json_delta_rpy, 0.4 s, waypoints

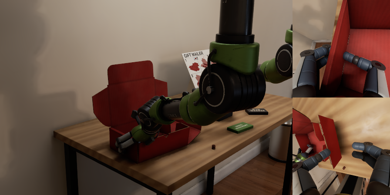R 459 -243 101, 30 46 -84, -20 -83 -52, 48, tips 0 -33 130, 12 32 131, -12 32 130. L 511 122 22, 68 25 -69, 3 -95 -31, 3, tips 0 11 124, 12 -10 130, -12 -7 131. Base. Camera -264 811 501, 67 -69 -27, -72 -70 1

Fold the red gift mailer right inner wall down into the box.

{"right": {"position": {"x": 0.6, "y": -8.5, "z": -35.4}, "rotation": {"roll": 0.5, "pitch": -0.2, "yaw": 0.0}, "grip": 0.39, "thumb": {"thumb_x": 0.0, "thumb_y": 0.0, "thumb_z": -0.1}, "index": {"index_x": 0.0, "index_y": -0.3, "index_z": -0.1}, "middle": {"middle_x": 0.0, "middle_y": -0.4, "middle_z": -0.7}}, "left": {"position": {"x": -0.7, "y": 0.6, "z": -4.4}, "rotation": {"roll": 0.7, "pitch": -0.9, "yaw": 0.3}, "grip": 0.00, "thumb": {"thumb_x": 0.0, "thumb_y": -13.9, "thumb_z": -9.0}, "index": {"index_x": 0.0, "index_y": 16.7, "index_z": -10.7}, "middle": {"middle_x": 0.0, "middle_y": 12.3, "middle_z": -8.7}}, "base": {"forward": -0.1, "left": 0.0, "turn_left": 0.0}}
